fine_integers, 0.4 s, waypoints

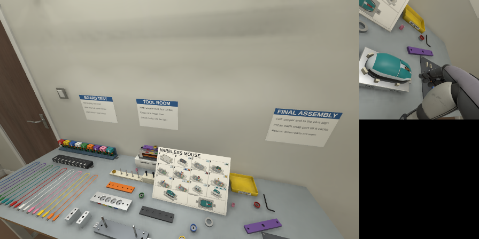R 375 -43 100, 1 0 -100, 97 -26 1, 81, tips 13 -10 103, 18 89 104, 3 90 105, -11 90 102. Base. Head 33 25. Camera 127 49 740, 76 50 -41, 55 -84 0
37511,-4314,9994,24895,19080,46,8060,1252,-1036,10329,1775,8900,10427,330,8963,10528,-1055,8990,10218,0,0,0,5787,4286

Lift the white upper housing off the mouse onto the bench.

37524,-4319,9983,24885,19081,34,8060,1251,-1032,10330,1776,8897,10428,329,8961,10529,-1056,8988,10219,3300,-6898,2179,5787,4286
